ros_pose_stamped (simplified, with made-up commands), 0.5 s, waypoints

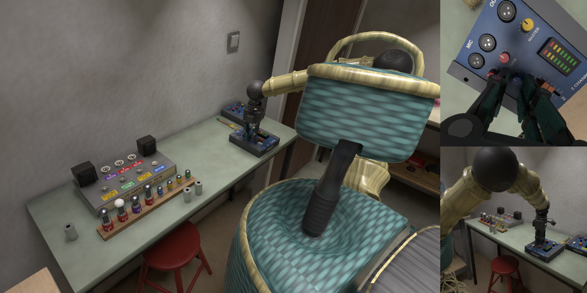R 646 -405 62, 0 0 -100, -87 -50 0, 23. Base. Camera -89 347 741, 64 -50 -59, -59 -81 5
pose: {position: {x: 0.6462, y: -0.4045, z: 0.0618}, orientation: {x: 0.865, y: -0.502, z: -0.002, w: 0.000}}
gripper: {position: 0.0229}
base: {forward: 0.0000, left: 0.0000, turn_left: 0.000}

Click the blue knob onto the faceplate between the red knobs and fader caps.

pose: {position: {x: 0.6422, y: -0.4112, z: 0.1109}, orientation: {x: 0.900, y: -0.434, z: 0.035, w: 0.014}}
gripper: {position: 0.0681}
base: {forward: -0.0001, left: 0.0000, turn_left: -0.001}
